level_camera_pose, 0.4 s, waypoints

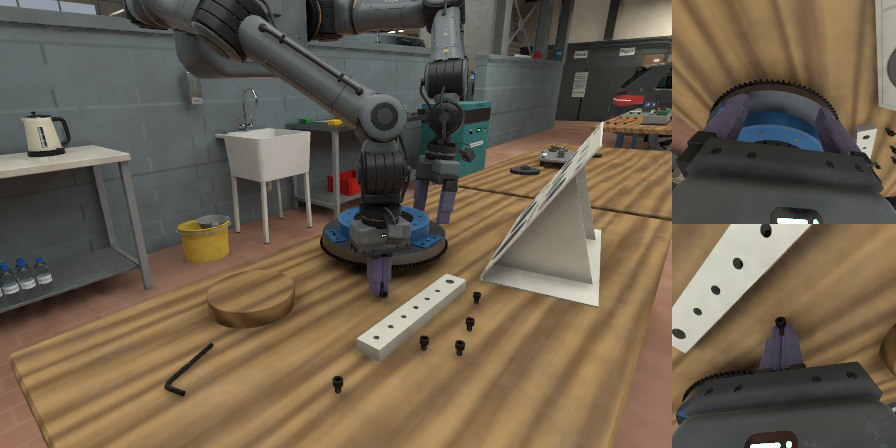R 68 339 622, 0 100 0, -95 0 -32, 5. L 211 277 856, -11 99 -4, 31 0 -95, 94. Base. Camera 1218, -1 33 94, 100 2 0
R517585405500600500405500468005 L553569464489599496531500405094 B500500500

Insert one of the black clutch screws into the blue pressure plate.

R516573407502600495412500453000 L552562464488599496531500405047
